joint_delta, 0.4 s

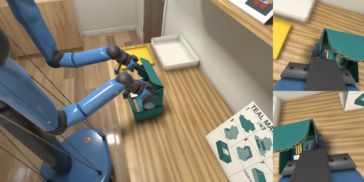R joints -19 0 104 -15 -63 22, 568 -103 173, 68 -1 -73, -2 -100 0, 7. L joints -17 -1 105 -14 -63 20, 565 121 174, 68 2 -73, 3 -100 0, 7. Torso joints 796. Base. Camera 323 -628 867, 18 64 -75, 96 -28 -2

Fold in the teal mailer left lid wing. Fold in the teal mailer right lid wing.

R432426469279666759494 L435424468285679760494 B500500500
